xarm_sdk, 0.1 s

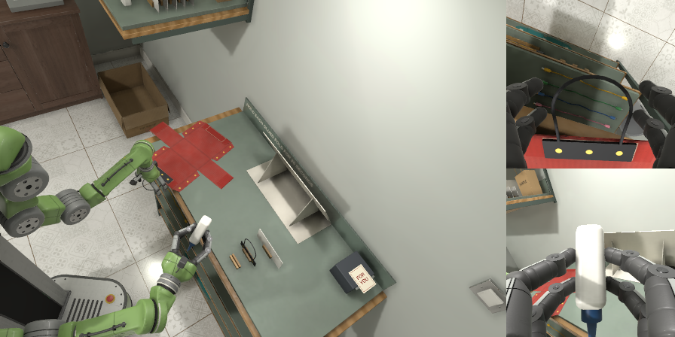R 577 130 1192, 34 94 -3, 92 -34 -20, 25, tips 19 -20 146, 18 20 146, -18 21 146, -18 -20 147. L 324 498 813, 4 5 -100, -83 56 -1, 101, tips 18 59 147, 18 -58 147, -18 -59 147, -18 58 147. Base. Camera 620 -268 2108, 9 58 -81, 99 5 15
right.set_servo_cartesian([577.5, 130.1, 1192.1, -98.6, -78.3, -11.4])
right.set_gripper_position(166)
right.move_thumb(18.6, -20.3, 145.9)
right.move_index(18.4, 20.3, 146.2)
right.move_middle(-18.4, 20.9, 146.4)
right.move_ring(-18.4, -20.0, 146.8)
left.set_servo_cartesian([323.9, 498.4, 812.6, -179.6, 3.5, -123.9])
left.set_gripper_position(683)
left.move_thumb(18.5, 58.8, 146.8)
left.move_index(18.4, -58.5, 147.0)
left.move_middle(-18.4, -58.6, 147.0)
left.move_ring(-18.4, 58.5, 147.0)
base.move(0.0, 0.0, 0.0)

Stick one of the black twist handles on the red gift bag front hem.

right.set_servo_cartesian([577.4, 130.0, 1192.3, -98.4, -78.3, -11.6])
right.set_gripper_position(68)
right.move_thumb(18.6, -8.1, 141.2)
right.move_index(18.4, 2.6, 140.2)
right.move_middle(-18.4, 5.0, 141.3)
right.move_ring(-18.4, -5.7, 142.5)
left.set_servo_cartesian([321.6, 495.9, 845.9, -179.6, 3.3, -123.9])
left.set_gripper_position(686)
left.move_thumb(18.5, 58.9, 146.6)
left.move_index(18.4, -58.8, 146.9)
left.move_middle(-18.4, -58.0, 146.7)
left.move_ring(-18.4, 58.1, 146.9)
